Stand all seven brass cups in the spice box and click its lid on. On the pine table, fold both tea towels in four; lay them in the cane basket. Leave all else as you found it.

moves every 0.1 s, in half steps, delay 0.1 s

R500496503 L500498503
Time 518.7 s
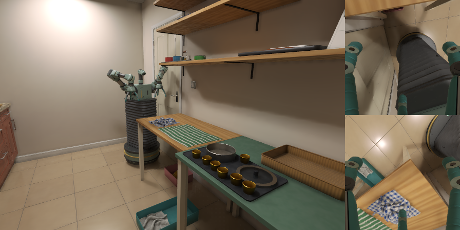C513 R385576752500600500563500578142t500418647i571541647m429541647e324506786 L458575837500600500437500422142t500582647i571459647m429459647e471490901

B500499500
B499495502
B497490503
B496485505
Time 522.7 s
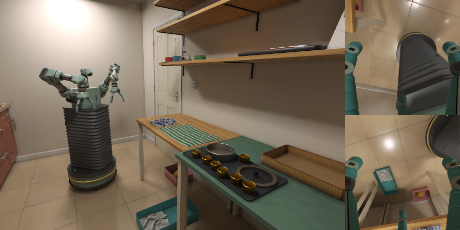C513 R314576619500600500526500596142t500418647i571541647m429541647e244506626 L347575726500600500474500403142t500582647i571459647m429459647e332490790

B498492503
hold
B500498501
B502496502
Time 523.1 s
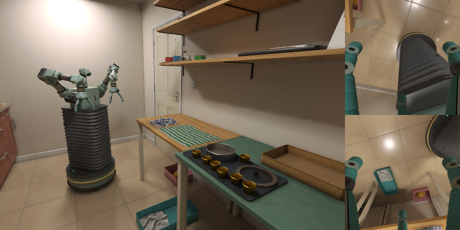C513 R314576617500600500526500597142t500418647i571541647m429541647e244506623 L346575724500600500474500403142t500582647i571459647m429459647e331490789

B502492503
B503488504
B504484506
B505481507
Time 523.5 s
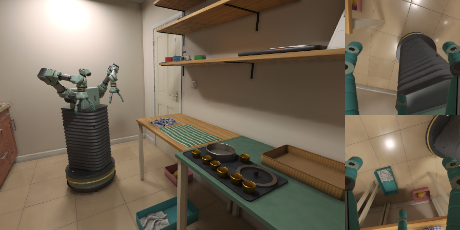C513 R315576613500600500524500597142t500418647i571541647m429541647e245507618 L346575721500600500476500403142t500582647i571459647m429459647e331490784

B505478508
B505475509
B506471511
B508468512
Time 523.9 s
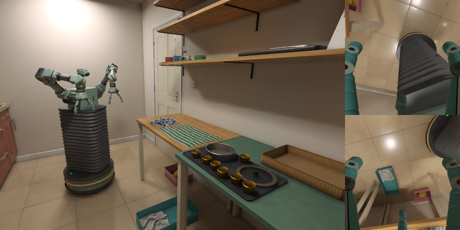C513 R318576604500600500522500598142t500418647i571541647m429541647e249506607 L347575712500600500478500402142t500582647i571459647m429459647e329490775

B509466513
B509463514
B509460515
B510457516
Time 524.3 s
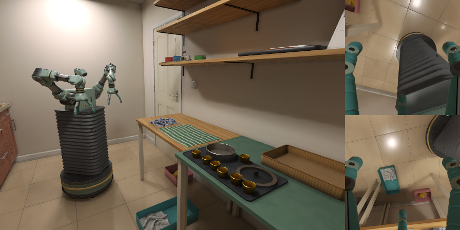C513 R325576591500600500518500598142t500418647i571541647m429541647e254506591 L348575700500600500482500402142t500582647i571459647m429459647e328490762

B511454517
B512452519
B512450519
B513447520
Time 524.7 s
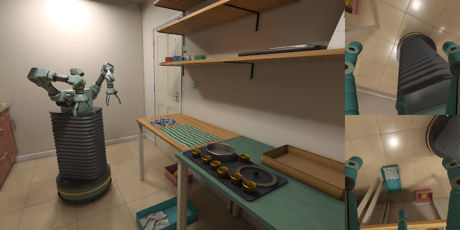C513 R333576573500600500512500599142t500418647i571541647m429541647e263506570 L350575684500600500488500401142t500582647i571459647m429459647e327490745

B513445521
B514443522
B514441522
B515439523
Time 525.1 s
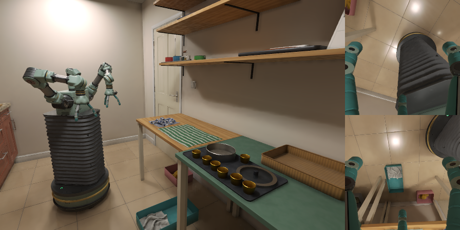C513 R343576554500600500506500600142t500418647i571541647m429541647e274506546 L354575665500600500494500400142t500582647i571459647m429459647e327490725

B515438523
B516437524
B516436524
B516434525
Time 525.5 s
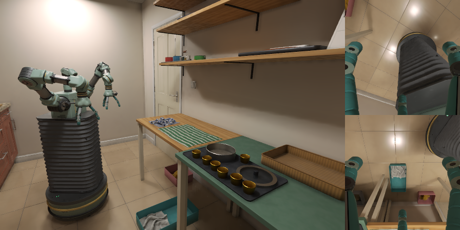C513 R357576533500600500499500600142t500418647i571541647m429541647e289506520 L360575644500600500501500400142t500582647i571459647m429459647e328490702

B517433525
B517433526
B517432526
B517432526
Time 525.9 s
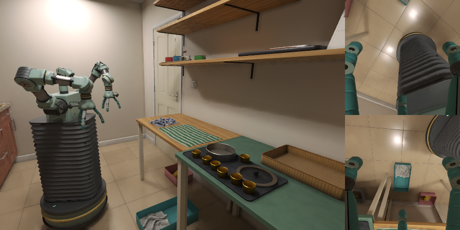C513 R374576511500600500491500600142t500418647i571541647m429541647e306506493 L367575623500600500509500400142t500582647i571459647m429459647e332490678

B517431526
B517431526
B517431526
B517432526
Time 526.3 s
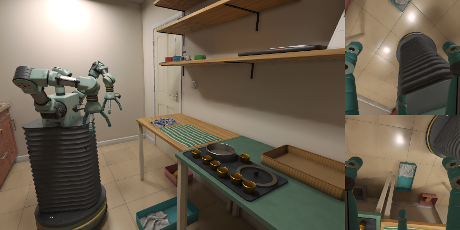C513 R392576491500600500483500599142t500418647i571541647m429541647e326506468 L377575602500600500517500401142t500582647i571459647m429459647e337490654

B517432526
B517433525
B517433525
B516434525
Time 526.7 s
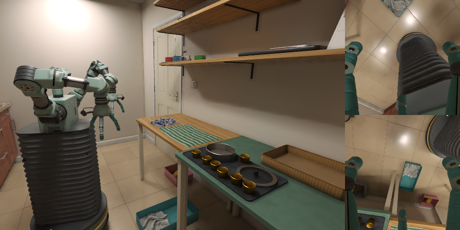C513 R411576472500600500476500597142t500418647i571541647m429541647e348506444 L388575582500600500524500403142t500582647i571459647m429459647e344490631

B516435525
B516437524
B515438523
B515440523
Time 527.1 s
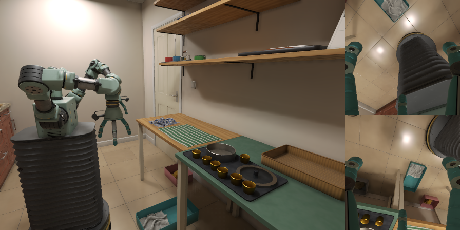C513 R431576456500600500469500595142t500418647i571541647m429541647e369506423 L400575563500600500531500405142t500582647i571459647m429459647e352490609

B514441522
B514443521
B513445521
B513448520
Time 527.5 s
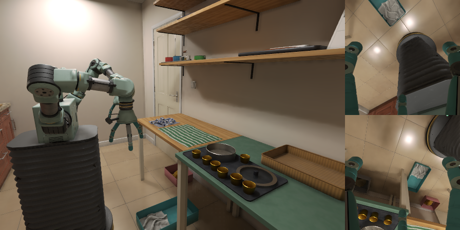C513 R450576443500600500463500593142t500418647i571541647m429541647e390506406 L411575548500600500537500407142t500582647i571459647m429459647e361490591

B512450519
B512452518
B511454518
B510457516
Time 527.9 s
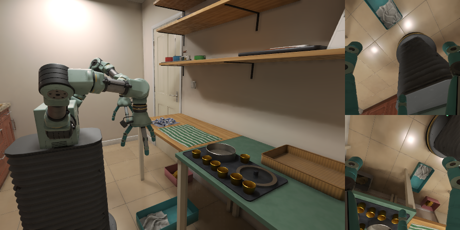C513 R466576433500600500458500591142t500418647i571541647m429541647e409506393 L422575536500600500543500410142t500582647i571459647m429459647e369490575

B510460515
B509463514
B508465513
B507468512
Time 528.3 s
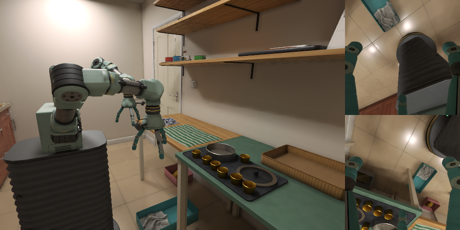C513 R479576425500600500454500589142t500418647i571541647m429541647e424506383 L431575526500600500546500411142t500582647i571459647m429459647e376490564

B507472511
B506475510
B505478508
B504481507
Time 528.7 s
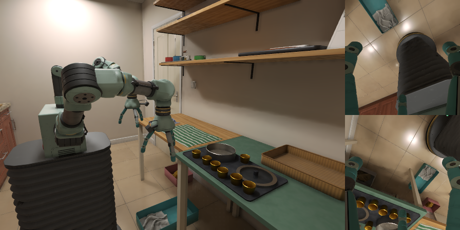C513 R488576421500600500451500587142t500418647i571541647m429541647e434506377 L437575520500600500549500413142t500582647i571459647m429459647e382490556

B504485506
B503488505
B502491503
B501495502
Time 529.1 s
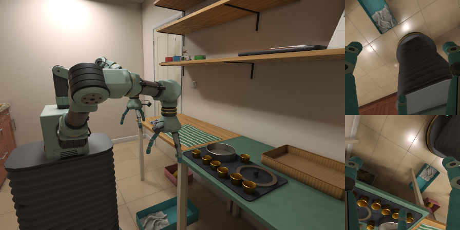C513 R493576419500600500450500587142t500418647i571541647m429541647e439506374 L440575517500600500550500414142t500582647i571459647m429459647e384490552

hold
hold
hold
hold
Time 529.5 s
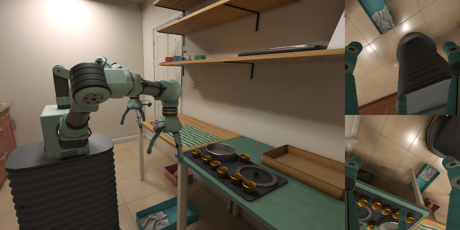C513 R493576419500600500450500586142t500418647i571541647m429541647e440506373 L440575517500600500550500414142t500582647i571459647m429459647e384490552

hold
R498498499 L498498499
B504496500
B510490500
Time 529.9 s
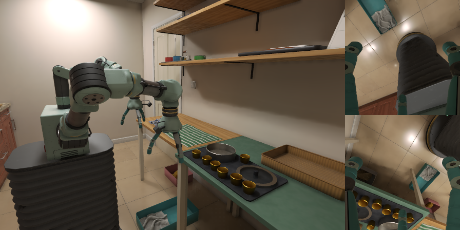C513 R493576418500600500450500586142t500418647i571541647m429541647e441506373 L441575517500600500550500414142t500582647i571459647m429459647e385490551

B516483500
B522477500
B528470500
B533465499
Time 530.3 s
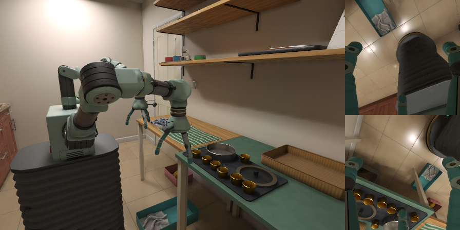C513 R506576415500600500450500586142t500418647i571541647m429541647e453506370 L453575514500600500550500414142t500582647i571459647m429459647e398490548

B537461499
B541457499
B545453500
B547451500
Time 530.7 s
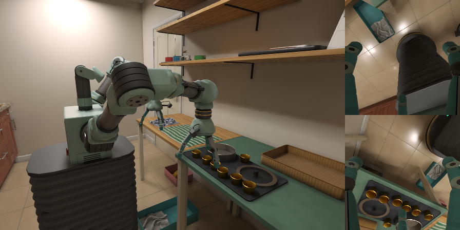C513 R530576407500600500450500587142t500418647i571541647m429541647e477506362 L478575506500600500550500414142t500582647i571459647m429459647e422490541

B548450500
B548449499
B548449499
B547451499
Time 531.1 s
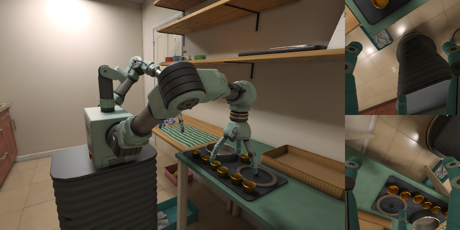C513 R560576399500600500450500587142t500418647i571541647m429541647e506506354 L507575497500600500550500413142t500582647i571459647m429459647e451490532

B545453500
B542456500
B539460500
B534465499
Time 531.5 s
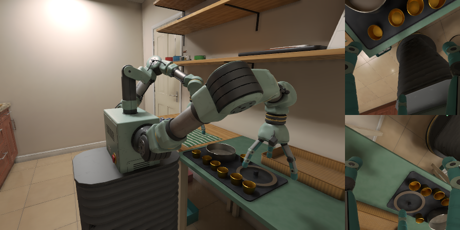C513 R585576391500600500450500587142t500418647i571541647m429541647e531506346 L533575490499600500550500413142t500582647i571459647m429459647e476490525

B529470499
B523475500
B517482500
B511488500
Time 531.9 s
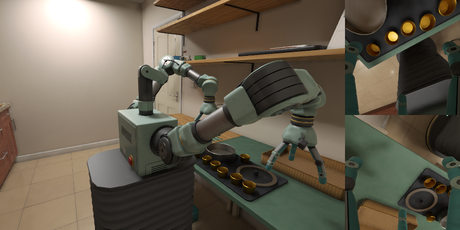C513 R600576387499600500450500587142t500418647i571541647m429541647e545506342 L547575485499600500550500413142t500582647i571459647m429459647e491490521

hold
hold
hold
hold
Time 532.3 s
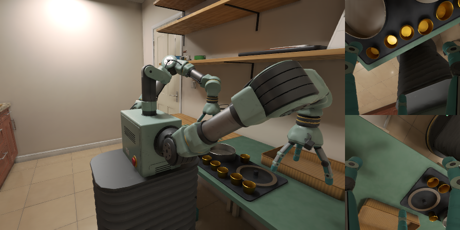C513 R600575386500600500450500587142t500418647i571541647m429541647e547506341 L548575485500600500550500413142t500582647i571459647m429459647e492490520

hold
hold
hold
hold
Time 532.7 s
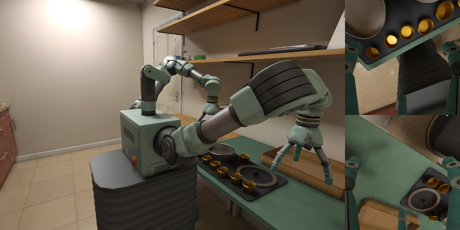C513 R601576386499600500450500587142t500418647i571541647m429541647e547506341 L549575485499600500550500413142t500582647i571459647m429459647e493490520

hold
R496496500 L494500504t500492500i493504500m507504500
L495502507t500488500i489506500m511506500
L494506510t500489500i490506500m510506500
